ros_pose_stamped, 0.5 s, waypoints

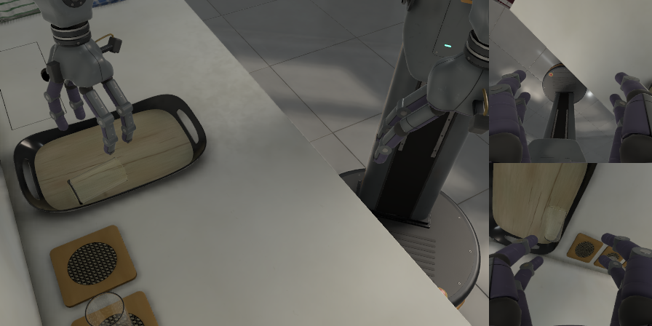R 455 -668 210, 16 4 -99, 30 95 9, 110, tips 22 -66 176, 22 64 176, -22 64 176, -22 -64 176. L 448 -65 313, 0 0 -100, 0 -100 0, 151, tips 22 88 176, 22 -88 176, -22 -88 176, -22 88 176. Camera 992 -209 828, -64 -19 -74, -29 96 0
right_pose: {position: {x: 0.4547, y: -0.6684, z: 0.2100}, orientation: {x: 0.156, y: 0.984, z: 0.032, w: 0.074}}
right_gripper: {position: 0.1103}
right_thumb: {thumb_x: 0.0221, thumb_y: -0.0658, thumb_z: 0.1760}
right_index: {index_x: 0.0221, index_y: 0.0637, index_z: 0.1761}
right_middle: {middle_x: -0.0221, middle_y: 0.0637, middle_z: 0.1761}
right_ring: {ring_x: -0.0221, ring_y: -0.0636, ring_z: 0.1761}
left_pose: {position: {x: 0.4480, y: -0.0652, z: 0.3132}, orientation: {x: 1.000, y: 0.000, z: 0.000, w: 0.000}}
left_gripper: {position: 0.1513}
left_thumb: {thumb_x: 0.0221, thumb_y: 0.0876, thumb_z: 0.1759}
left_index: {index_x: 0.0221, index_y: -0.0876, index_z: 0.1759}
left_middle: {middle_x: -0.0221, middle_y: -0.0876, middle_z: 0.1759}
left_ring: {ring_x: -0.0221, ring_y: 0.0877, ring_z: 0.1759}

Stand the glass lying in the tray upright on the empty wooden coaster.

right_pose: {position: {x: 0.4382, y: -0.7232, z: 0.1340}, orientation: {x: 0.292, y: 0.945, z: 0.059, w: 0.138}}
right_gripper: {position: 0.0996}
right_thumb: {thumb_x: 0.0221, thumb_y: -0.0612, thumb_z: 0.1765}
right_index: {index_x: 0.0221, index_y: 0.0610, index_z: 0.1762}
right_middle: {middle_x: -0.0221, middle_y: 0.0610, middle_z: 0.1762}
right_ring: {ring_x: -0.0221, ring_y: -0.0610, ring_z: 0.1762}
left_pose: {position: {x: 0.4480, y: -0.0655, z: 0.3132}, orientation: {x: 1.000, y: 0.000, z: 0.000, w: 0.000}}
